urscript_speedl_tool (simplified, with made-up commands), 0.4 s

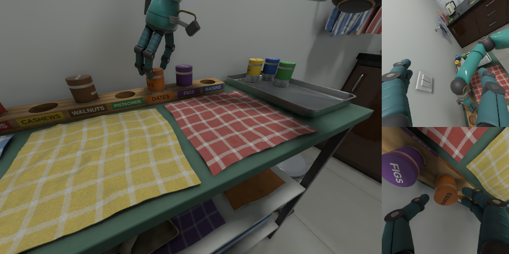R -92 85 410, -32 94 13, -37 1 -93, 63, tips 0 -41 145, 12 39 146, -12 39 147. L -18 -323 310, 67 43 61, 27 62 -74, 126, tips 0 75 145, 12 -74 147, -12 -74 147. Base. Head -26 34. Camera 176, 0 55 83, 100 0 0

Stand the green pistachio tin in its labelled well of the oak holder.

right: speedl(in_tool([0.040, -0.044, -0.107, 0.03, 0.00, 0.09]), a=5)
right: rq_move(126)
right: set_thumb([0.000, 0.000, 0.000])
right: set_index([0.000, 0.000, 0.000])
right: set_middle([0.000, 0.000, 0.000])
left: speedl(in_tool([0.000, 0.000, 0.000, 0.00, 0.00, 0.00]), a=5)
left: rq_move(0)
left: set_thumb([0.000, 0.000, 0.000])
left: set_index([0.000, 0.000, 0.000])
left: set_middle([0.000, 0.000, 0.000])
set_base([0.000, 0.000, 0.000])
set_head([0.00, 0.00])
